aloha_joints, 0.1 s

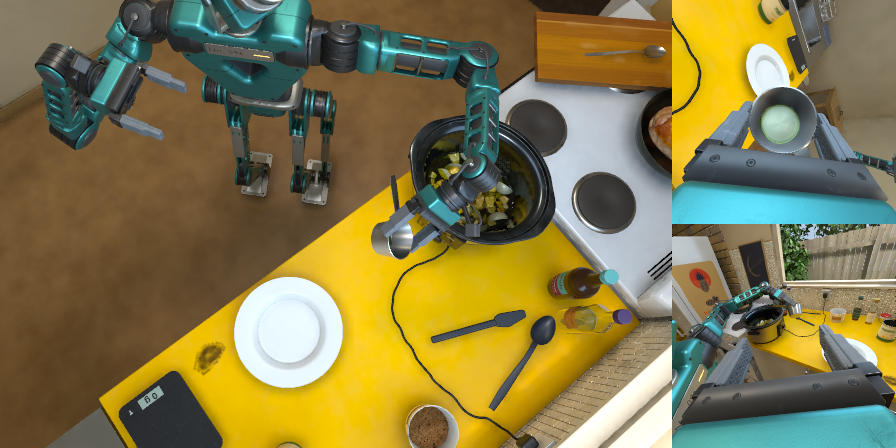R joints 62 31 -5 131 -79 77 8, 319 -70 421, 20 97 -15, 98 -20 5, 94. L joints 111 94 -96 96 -46 60 6, 463 408 257, 62 -62 -48, -13 -68 72, 84. Torso joints 196. Camera 691 283 1258, -23 -1 -97, -14 99 2
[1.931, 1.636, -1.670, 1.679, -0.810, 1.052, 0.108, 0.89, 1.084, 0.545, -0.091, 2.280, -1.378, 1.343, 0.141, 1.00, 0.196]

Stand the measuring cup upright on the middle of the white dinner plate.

[1.903, 1.485, -1.672, 1.631, -0.857, 1.028, -0.013, 0.79, 1.083, 0.545, -0.091, 2.279, -1.377, 1.343, 0.140, 1.00, 0.196]
